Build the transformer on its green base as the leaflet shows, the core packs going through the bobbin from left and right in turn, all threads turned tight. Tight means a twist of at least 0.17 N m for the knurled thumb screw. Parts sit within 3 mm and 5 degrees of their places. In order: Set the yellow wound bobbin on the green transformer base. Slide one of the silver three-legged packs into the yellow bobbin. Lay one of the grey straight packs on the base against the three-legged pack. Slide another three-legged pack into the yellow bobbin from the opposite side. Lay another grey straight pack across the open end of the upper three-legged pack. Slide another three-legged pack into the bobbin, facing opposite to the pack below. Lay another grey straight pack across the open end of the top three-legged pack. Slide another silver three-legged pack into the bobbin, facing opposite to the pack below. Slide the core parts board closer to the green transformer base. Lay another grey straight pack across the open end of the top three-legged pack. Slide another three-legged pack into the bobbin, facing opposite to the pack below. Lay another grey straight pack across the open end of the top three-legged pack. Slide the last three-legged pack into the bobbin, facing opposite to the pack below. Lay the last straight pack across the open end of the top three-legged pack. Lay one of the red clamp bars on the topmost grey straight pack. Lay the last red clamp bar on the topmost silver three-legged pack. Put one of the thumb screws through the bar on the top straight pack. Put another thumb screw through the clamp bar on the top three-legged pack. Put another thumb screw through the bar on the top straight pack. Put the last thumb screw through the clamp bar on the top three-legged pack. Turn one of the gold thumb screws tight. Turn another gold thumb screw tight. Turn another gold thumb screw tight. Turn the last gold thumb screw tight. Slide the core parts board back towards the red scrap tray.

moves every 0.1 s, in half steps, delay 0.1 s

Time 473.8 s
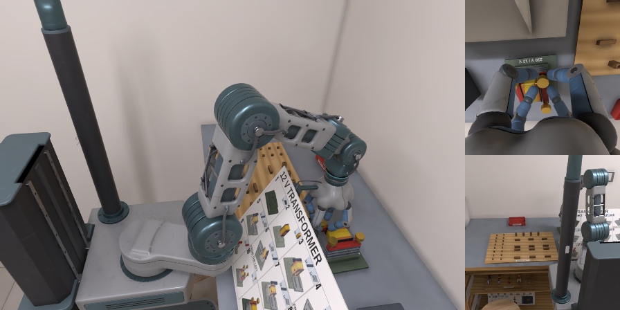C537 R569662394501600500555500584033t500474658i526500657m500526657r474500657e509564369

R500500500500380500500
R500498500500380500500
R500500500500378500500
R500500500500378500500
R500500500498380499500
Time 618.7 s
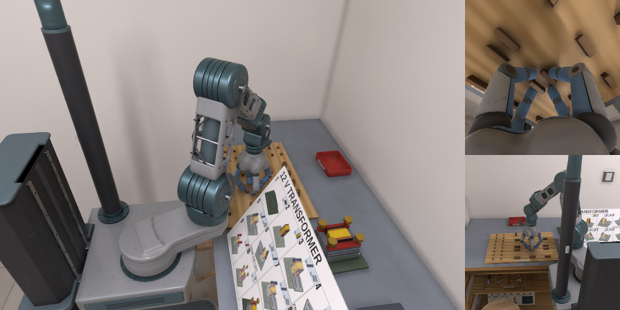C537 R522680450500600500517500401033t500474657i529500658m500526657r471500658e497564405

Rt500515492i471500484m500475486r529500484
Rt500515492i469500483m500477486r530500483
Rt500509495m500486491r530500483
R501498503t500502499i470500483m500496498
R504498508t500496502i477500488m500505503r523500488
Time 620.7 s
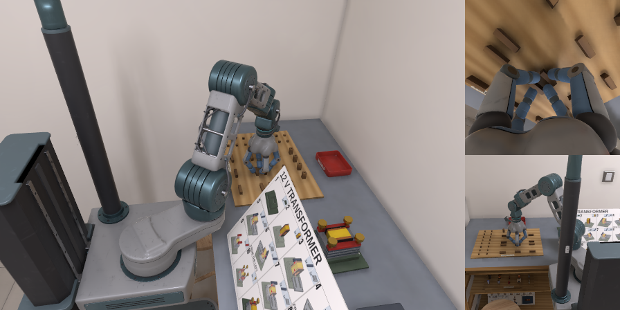C537 R532681475500600500517500401009t500483652i527500656m500511650r472500657e504573425

R504498512t500501500m500498499
R504498508t500496502i478500489m500505503r524500488
Rt500491505i487500494m500512507r515500494
Rt500486507i497500499m500520510r506500498
Rt500495503i486500494m500508504r516500493
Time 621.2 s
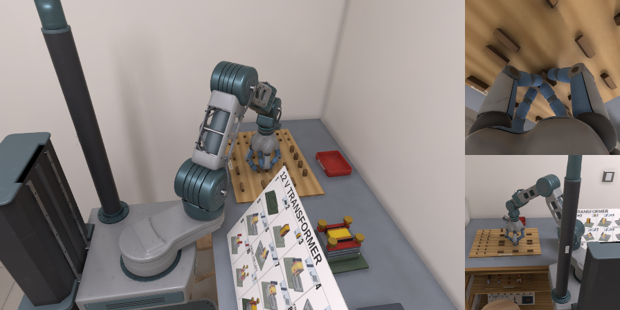C537 R534681478500600500517500401004t500485651i527500656m500507647r472500657e504574427

Rt500508496i474500487m500490494r528500486
Rt500514492i469500483m500480488r532500483
Rt500511494i470500483m500484490r531500483
Rt500504498m500493496
Rt500501500i471500484m500499500
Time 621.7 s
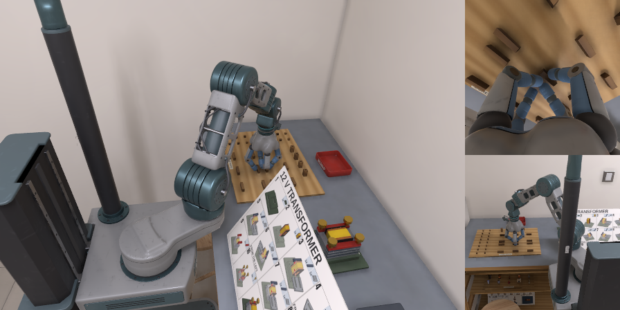C537 R534681478500600500517500401000t500489649i527500657m500504645r473500657e504574427

Rt500494503i480500490m500507504r521500489
Rt500482506i498500497m500523509r503500497
Rt500474507i511500500m500533511r490500500
Rt500478506i513500501m500530509r488500501
Ri513500502r487500502
Ri506500501r493500501
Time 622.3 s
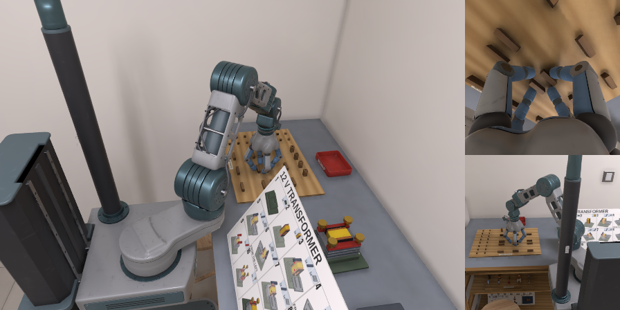C537 R534681478500600500517500401047t500465657i534500656m500531656r466500657e504574427

Rr498500500
Ri499500500m500501500
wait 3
R500498500
R500492500
R500484500
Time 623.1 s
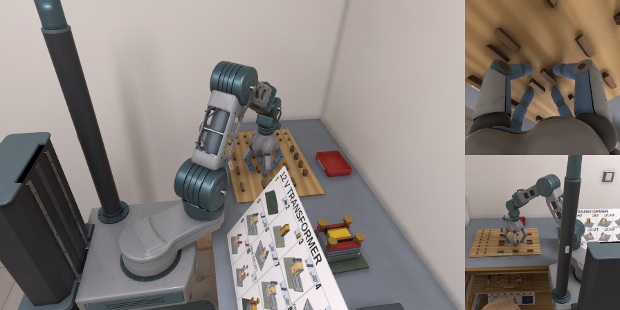C537 R534681478500600500517500401060t500461658i540500657m500539657r460500657e504574427

R500468500
R498448499
R494422494
R490400486
R480388472e473470439
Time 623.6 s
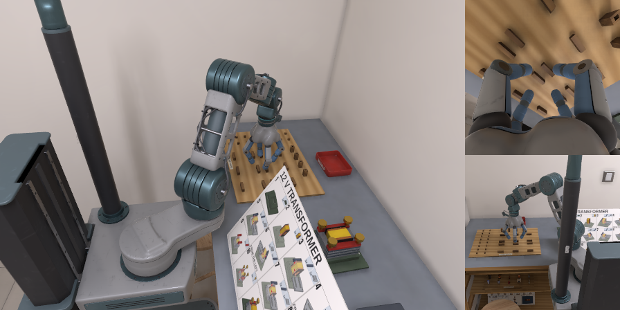C537 R533667478501600500517500401060t500461658i540500657m500539657r460500657e500569419

R468388459
R455398442
R446412432
R446434430
R450458431
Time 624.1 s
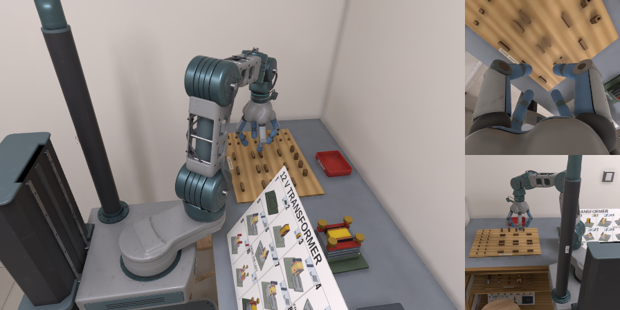C537 R524642466501600501517501401060t500461658i540500657m500539657r460500657e491563402

R459482443
R469498457
R481508474
R489512488
R495510496
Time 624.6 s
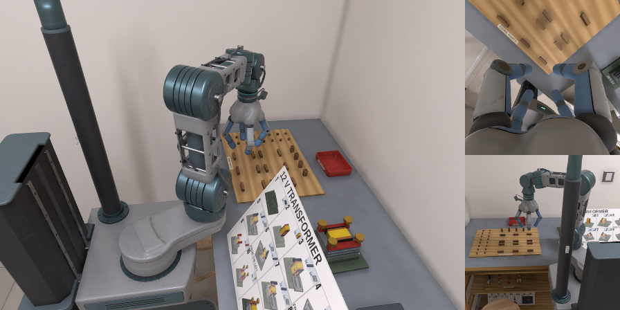C537 R514637453501600501517500401060t500461658i540500657m500539657r460500657e484562387

hold
R501502498
hold
hold
R500500500
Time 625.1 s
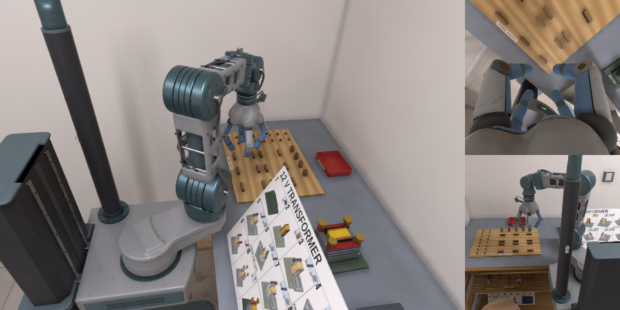C537 R514638453500600500517500401060t500461658i540500657m500539657r460500657e484562387

hold
hold
hold
hold
hold
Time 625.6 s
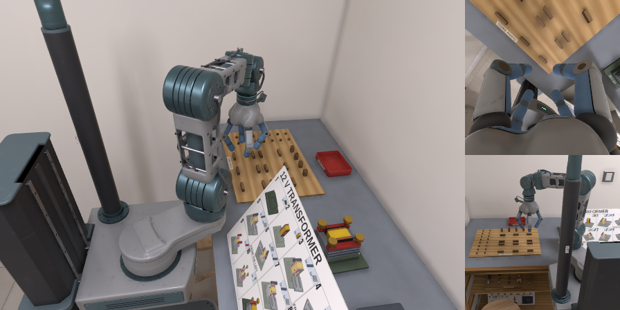C537 R514638453500600500517500401060t500461658i540500657m500539657r460500657e484562387

done
